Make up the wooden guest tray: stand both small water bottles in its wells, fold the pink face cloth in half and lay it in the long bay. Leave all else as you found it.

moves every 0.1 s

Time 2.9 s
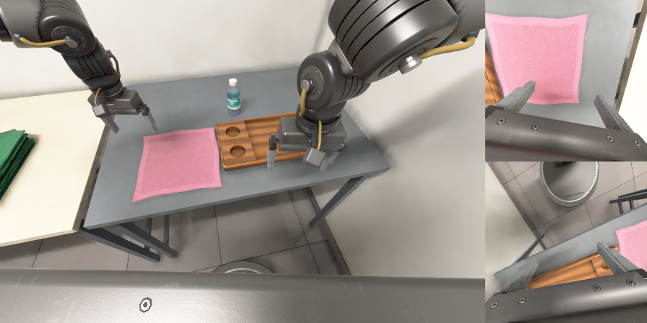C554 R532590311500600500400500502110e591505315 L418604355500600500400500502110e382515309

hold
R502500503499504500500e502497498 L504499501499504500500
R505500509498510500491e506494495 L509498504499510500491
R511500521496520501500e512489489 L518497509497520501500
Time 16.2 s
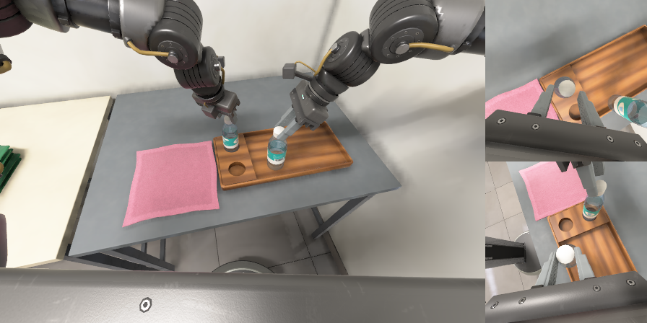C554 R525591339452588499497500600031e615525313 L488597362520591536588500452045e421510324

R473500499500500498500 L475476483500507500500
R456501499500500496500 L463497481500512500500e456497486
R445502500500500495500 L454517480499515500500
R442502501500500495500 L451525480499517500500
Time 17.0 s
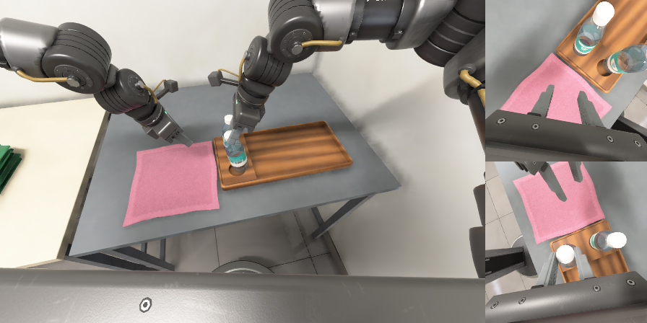C554 R491595339463593499497500600031e578521325 L455607347531592525561501421045e382518311

R487507499 L453525479499517500500
R492505500 L453525479499517500500
R497503500500500501500 L453524479500517501500e459530465
R501502499500500503500 L453524479500517501500e463528464
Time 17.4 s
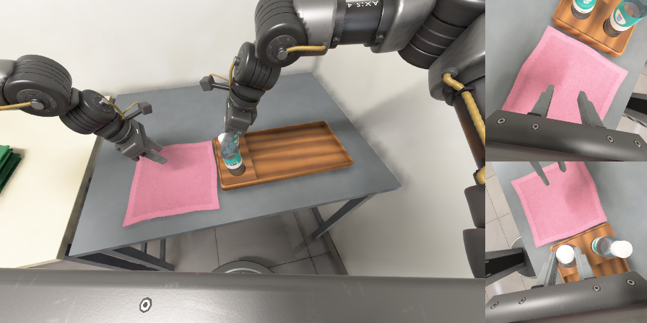C554 R488598339464593499497500600031e573522326 L438616339536592517544500410045e364529298

R508503499500500507500 L454523480500517501500e468528465
R515505500500500511500 L455523480500516500500e474526466
R519509501499500514500 L462520483500513501500
R518510501499500513500 L473514488500510501500
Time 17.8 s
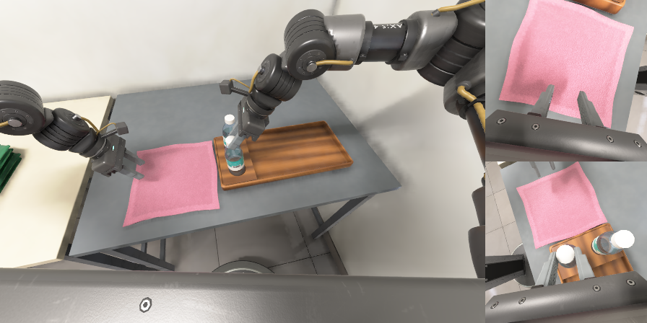C554 R494601339450587499497500600031e586529326 L419625331538592509523500403045e353539284

R512507500499500508500 L485507494500506501500
R506503499 L493503497
hold
R499500499500500500500
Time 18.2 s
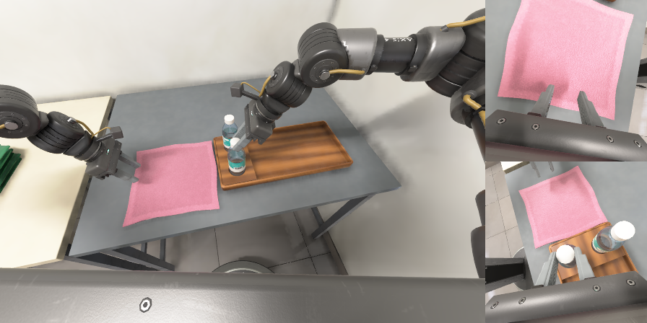C554 R496602339446584499497500600031e593534325 L416627330538592508519500402045e351540282

hold
R501500500
hold
hold
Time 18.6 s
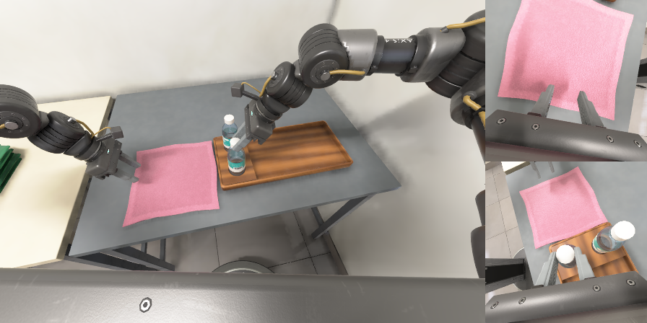C554 R495602339445584498497500600031e593535325 L416627330538592508519500402045e351540282

L500499501
hold
hold
hold
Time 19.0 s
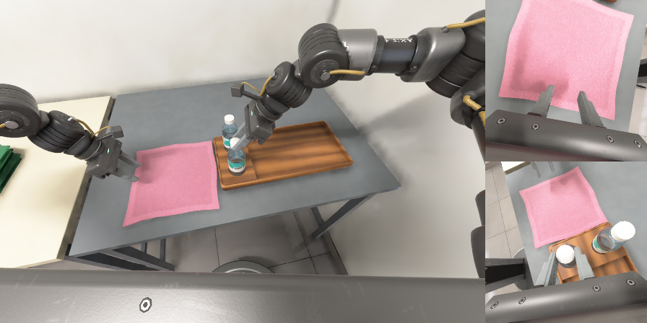C554 R495602339445584499497500600031e593535325 L416626331538592508519500402045e351540282

R500500500500500500513
hold
hold
hold
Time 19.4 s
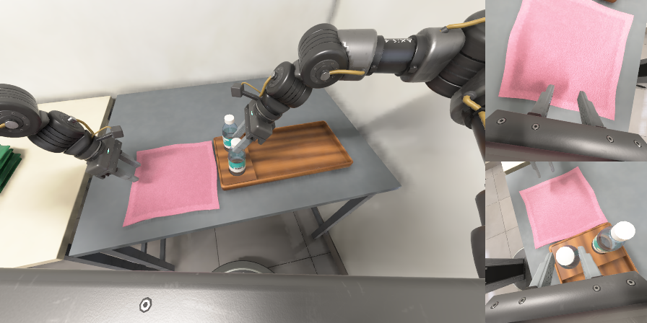C554 R495602339445584498497500600044e593535325 L416626331538592508519500402045e351540282

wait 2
R502496499
R503488500
R502477500500499498500
R496466500500498496500
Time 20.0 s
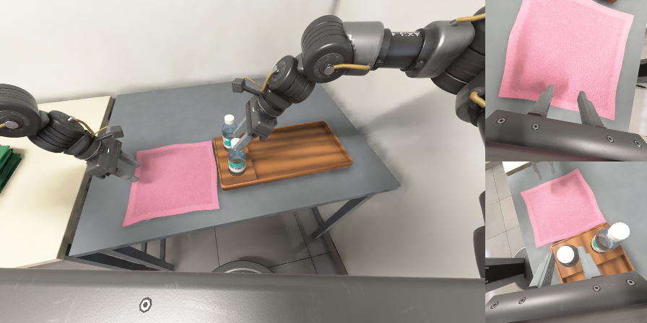C554 R496599339446584499497500600044e593531324 L416626331538592508519500402045e351540282

R482472499501497493500
R463493499501495489500
R453518499501494486500
R454534500501494487500
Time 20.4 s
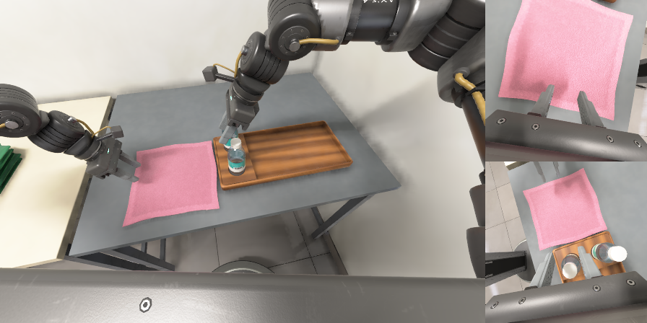C554 R484594339458591496491500600044e573523327 L416626331538592508519500402045e351540282

R461544500502495489500
R469549500502496491500
R473552500502496492500 L502499499
R475552501502497493500
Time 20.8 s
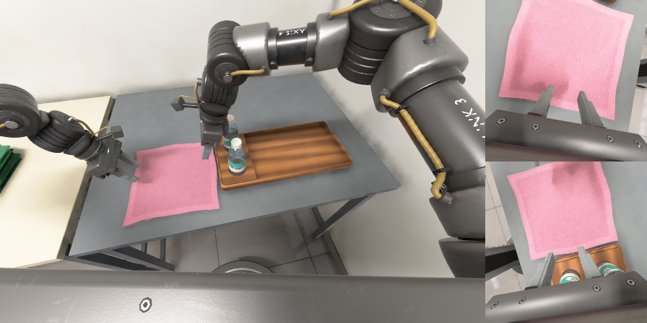C554 R472610339470595495485500599044e548530327 L416626331538592508519500402045e351540282

R478545500501497494500
R485533500501498496500
R492518500501499498500
R498508500
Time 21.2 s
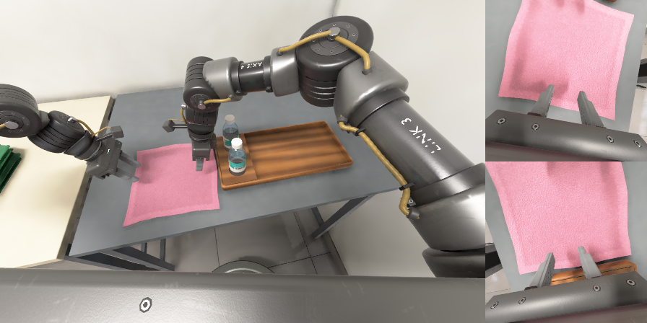C554 R464626339478597495481501598044e536538325 L417627330538592508519500402045e352540282

hold
hold
hold
R500508500 L500508500
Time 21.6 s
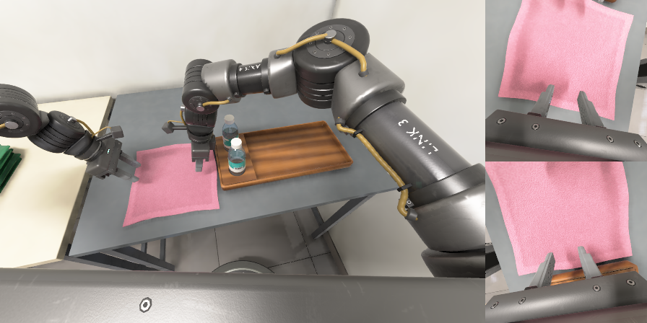C554 R464627340478597496481500598044e535538325 L417627330538592508519500402045e352540282

R500517500 L501518500
R501529500 L501528500
R500533500 L500532501
R500529500 L500528501e501518505
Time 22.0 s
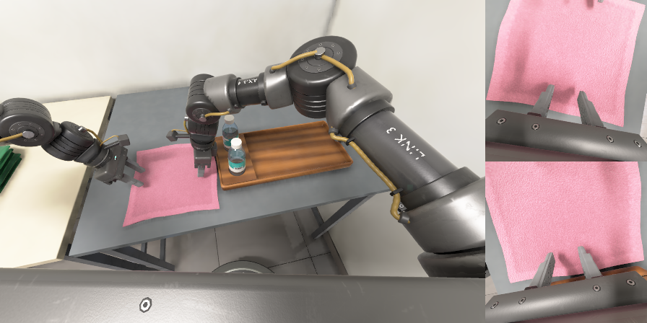C554 R464635340478597496481500598044e534545325 L417634331538592507519500402045e352545285

R500518500 L500519500
R501508500 L500509499
hold
R501503500
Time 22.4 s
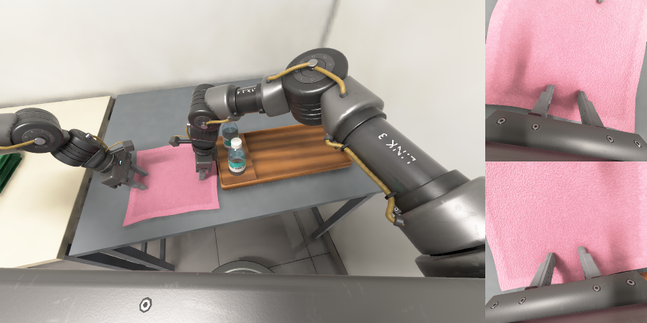C554 R463641340478597496481500598044e533548325 L417641331538592508519501402044e353548285

hold
hold
R501503500 L500503499
R501504500500500500490 L500504500499500500490
R501504500500500500490 L500504500499500500490
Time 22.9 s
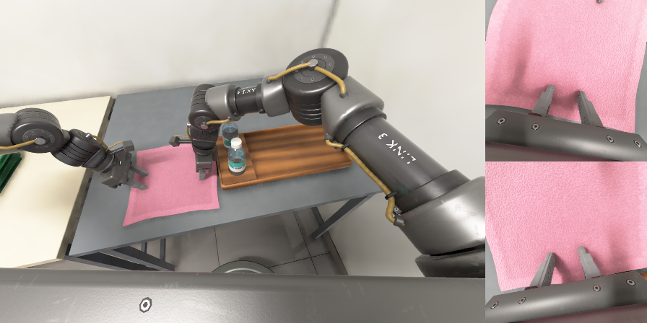C554 R463641340477597496481500598039e533549326 L417641331538592508519500402037e353548286

R501504500500500499490 L500504500500500500490
R500504502500500499490 L500504500500500500490
R500504502500500500490 L500504500500500500490
R500504501500500500490 L500504500499500500490
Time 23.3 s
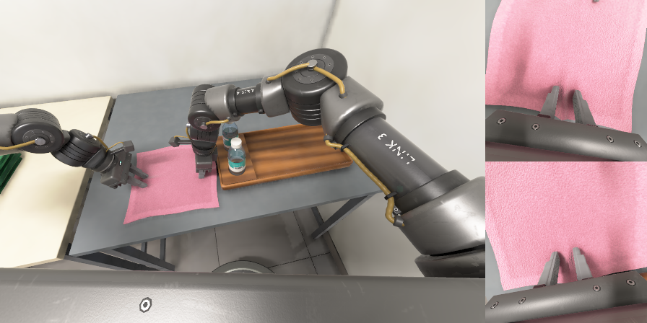C554 R463641340478597496481500598026e533549326 L417641331539592508519501402027e352548286

R500504501500500500490 L500504501499500500490
R500504501500500500490 L500504501500500500490
R501504502500500500491 L500504501500500500490
R501504502500500500491
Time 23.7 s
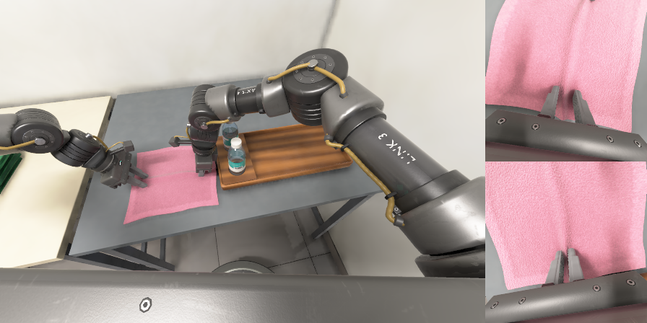C554 R463641340477597496481500598009e533549326 L417641331539592508519500402027e352548286

R501504502500500499495
hold
L499504500500500501491
L499504500500500500491
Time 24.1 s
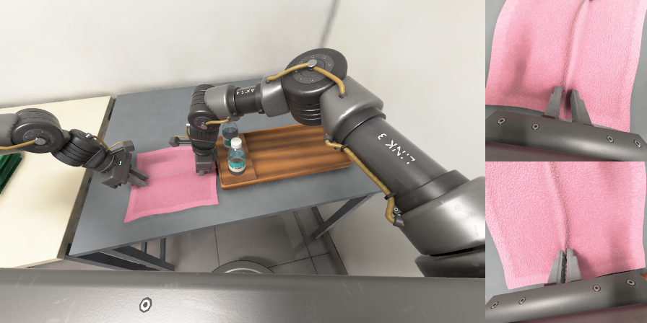C554 R463641340478597496481500598005e533548325 L417641331539592508519500402019e352548286

L499504500500500500491
R501504501500500500490 L499504501499500500495
L499504501499500501495
L499504501500500501495
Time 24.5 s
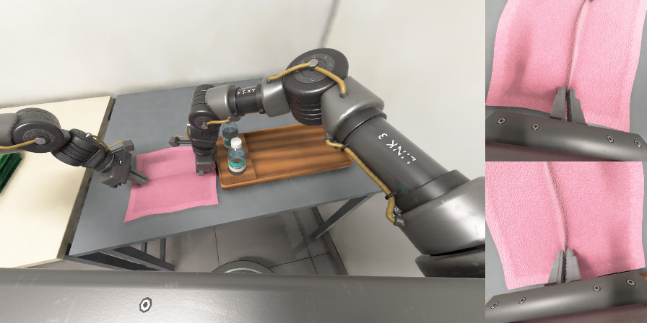C554 R463641340477597496481500598005e533549325 L417641331539592508519500402006e353548286

hold
L500504499
L500504499499500500500
L500504499499500500490
hold
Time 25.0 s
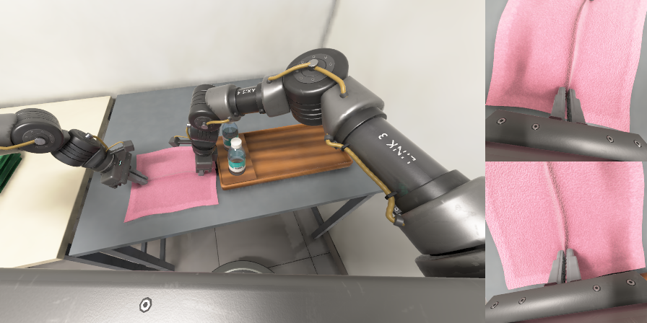C554 R463641340477597496481500598005e533549325 L417641331539592508519501402006e352548286

hold
hold
hold
R501498501 L500498499
R501491501 L500491499
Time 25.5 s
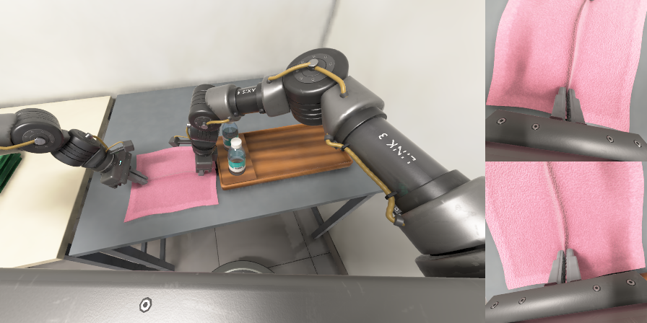C554 R463641340477597496481500598004e533548325 L417640331539592508519500402004e352548285

R501477501 L500478500
R501463500 L500464500
R501450499 L500450499
R500443499 L500443499
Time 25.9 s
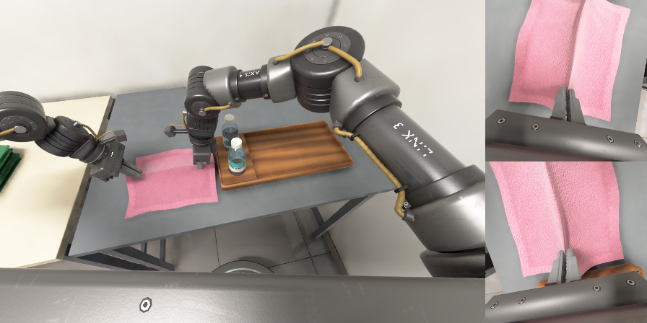C554 R464628340478597496481500598004e535539325 L417628331539592508519500402004e351543282

R500440500 L500440500e499473491
R500440500 L500440500
R501440500 L501440500
R501440499 L501441500
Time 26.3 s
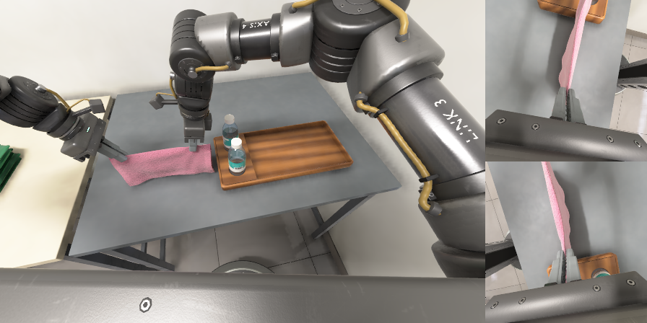C554 R464604340478597496481500598004e537523322 L417604331539592508519500402004e351533278

R500440499 L500440500
R500440500 L500440500e506472497
R501440501 L501440500e509463495
R504440501 L504440501e513457495
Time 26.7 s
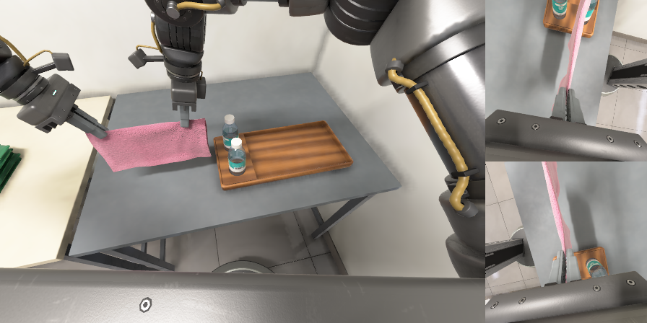C554 R464579340478597496481500598004e537508316 L417579331539592508519500402004e353522276

R513445504500500499500 L514444505e518457501
R524451509501500498500e507464478 L525451509500499501500e524456507
R539465517502500497500e518467483 L538465516501499501500e529461516
R550479521502500496500 L549479520501499501500e532469524
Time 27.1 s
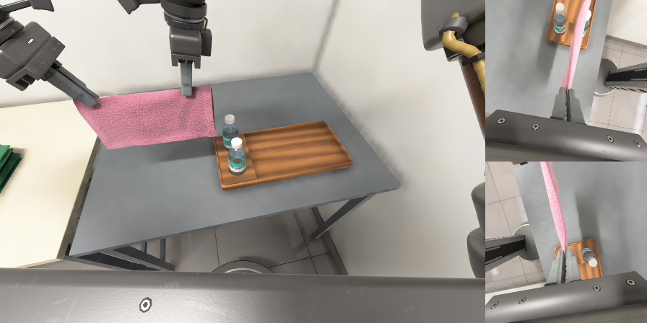C554 R472560343480598497481499598004e540494308 L426560334538592508520501402004e362505278

R556492523502500496500 L556491523502499501500e534480533
R557498524502500496500 L557498524e536487538
R557501524502500496500 L556501524502499501500
R556500524502500495500 L556501524
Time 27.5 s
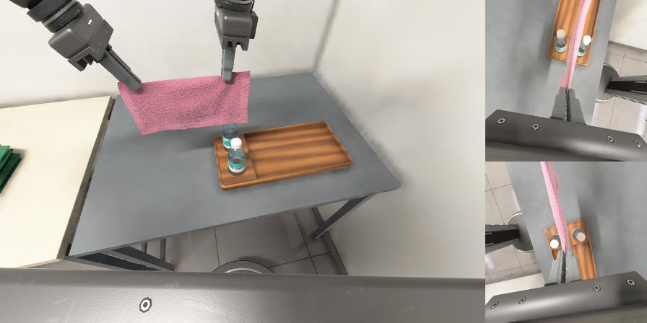C554 R491558351484599500481497598004e553490308 L445557342536593510520502402004e376498292

R556500523503500495500 L557501523502499501500
R556499523503500495500 L557500523502499501500
R557500523503500496500 L557501523502499501500
R557500523503500496500 L557501523502499501500
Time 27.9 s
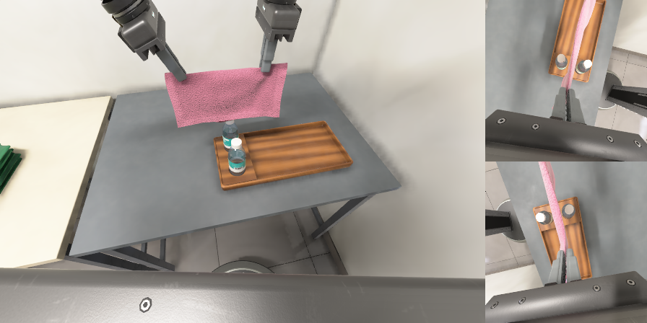C554 R514558360490599503481495598004e563488308 L467557351534593512521504402004e396494305

R556500523503500495500 L556501523502499501500
R556500523503500495500 L556500523502499501500
R556499523503500495500 L556500523502499501500e561497515
R556499523503500496500 L556501524502499501500
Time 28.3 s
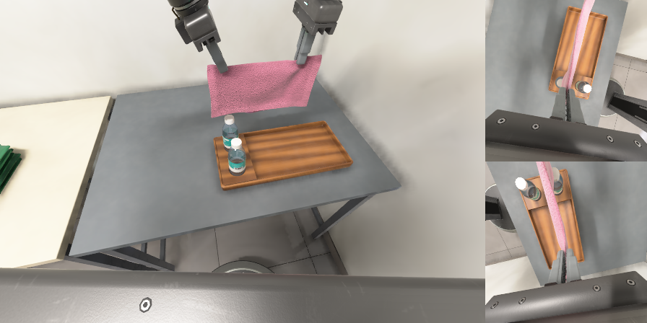C554 R537558369495600506480493598004e571488307 L490557360532594513522506403004e419493313

R556500523503499496500 L556501524502499501500
R555500522502500496500 L554501523502499501500
R549500520502500496500 L549501521502499501500
R541500517502500496500 L541501518502499501500
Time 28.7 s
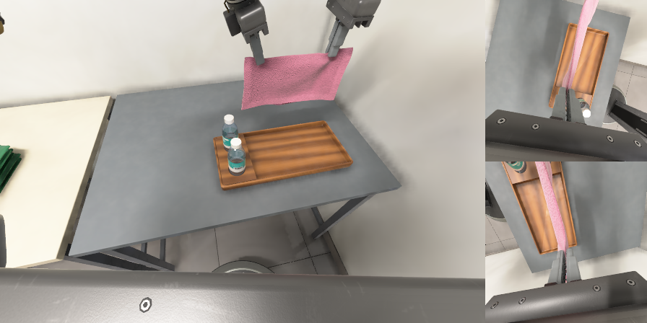C554 R561558379500600509480491597004e575489308 L514557369530594515523508403004e445494315

R529500512502500497500 L529500512
R517499507502500498500 L517500508
R507498503 L507500504
R502498501
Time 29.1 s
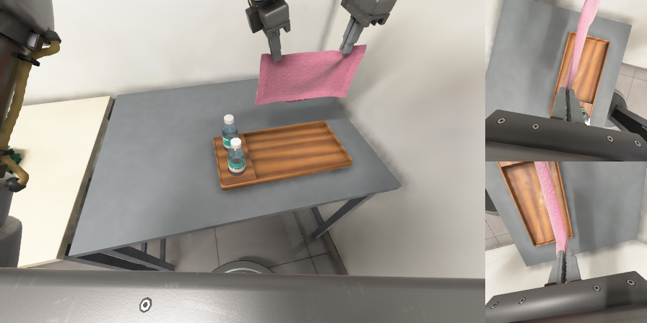C554 R569558383503599511479489597004e576491309 L523558373530594516524509403004e457497314

hold
R500500500
hold
hold
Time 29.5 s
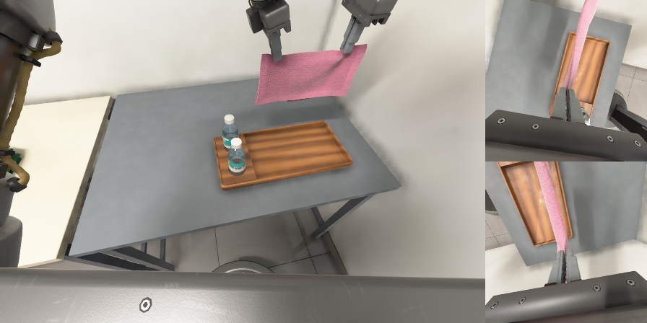C554 R570558383503599512479489597004e576491309 L523558373530594517524510403004e457497315

hold
L498500500
hold
hold
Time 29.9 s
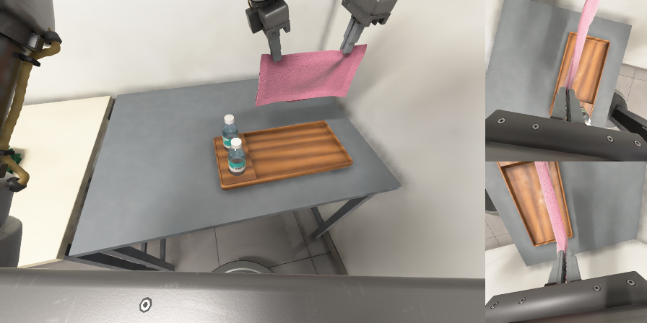C554 R569558383503599512479489597004e576491309 L523558373530594517524510403004e457497315

hold
hold
hold
hold
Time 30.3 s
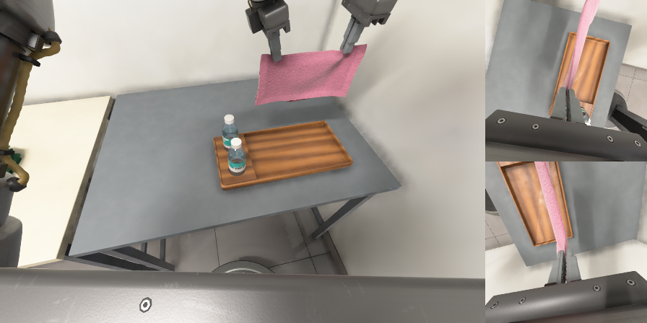C554 R569558383503599512479489597004e576491309 L523558373530594517524510403004e456497315

hold
hold
hold
R500505501 L499506501
